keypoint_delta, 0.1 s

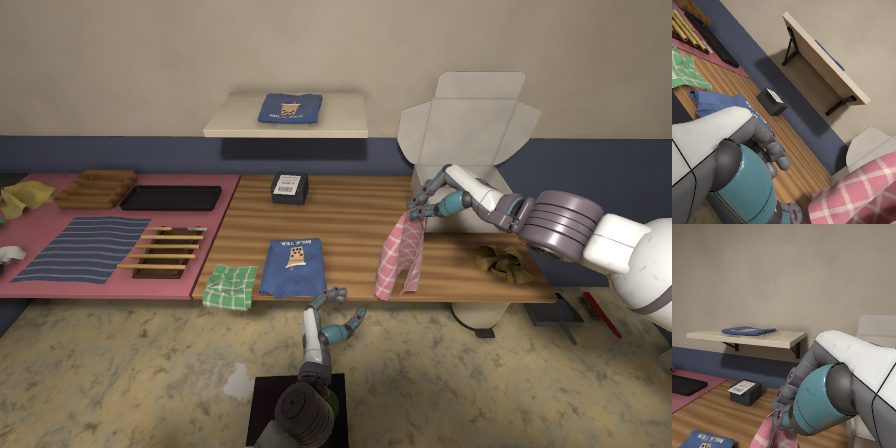R 171 408 490, -60 73 31, -4 -41 91, 0, tips 20 48 155, 29 62 155, 6 63 156. L 32 634 397, 73 16 66, 67 1 -74, 44, tips 21 -26 153, 30 -90 154, 6 -90 154. Base. Head 0 43. Camera 1503, 0 68 73, 100 0 0

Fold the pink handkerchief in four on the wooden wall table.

R495495498504501506506501506t502521493i500492496m500493497 L500495500494499507506499493t500495500i500504500m500505500 B500500500 E499500
